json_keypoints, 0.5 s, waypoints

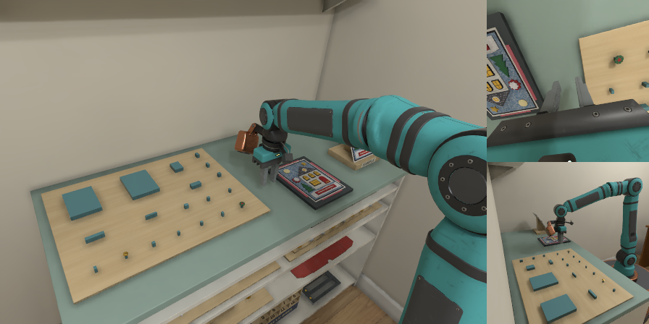R 549 -362 845, -1 0 -100, 38 92 0, 29. Camera 247 365 1417, 40 -73 -55, -85 -52 8
{"arm": {"points": [549.7, -361.8, 964.8, 539.5, -384.6, 844.9, 558.2, -339.3, 844.7]}}

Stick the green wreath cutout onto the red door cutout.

{"arm": {"points": [579.7, -255.7, 957.2, 570.7, -278.3, 837.2, 589.1, -232.9, 837.3]}}
